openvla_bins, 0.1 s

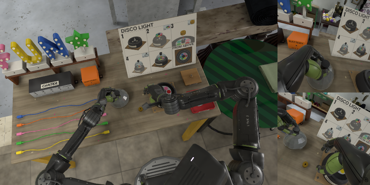R 49 30 1046, -24 37 90, -23 -92 32, 50, tips 15 15 124, 24 79 126, 6 79 125, -10 40 66, -21 39 60. L -115 6 1089, 72 -10 69, 48 79 -38, 10, tips 15 -29 124, 15 -63 126, 6 -45 63, -10 -43 56, -22 -42 51. Base. Camera 1084, -4 -41 -91

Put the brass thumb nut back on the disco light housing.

123 131 129 130 134 115 131 128 128 128 128 128 128 128 128 128 128 128 128 128 128 128 128 128 128 128 128 128 0 128 128 128 128 128 128 128 128 128 128 128 128 128 128 128 128 128 128
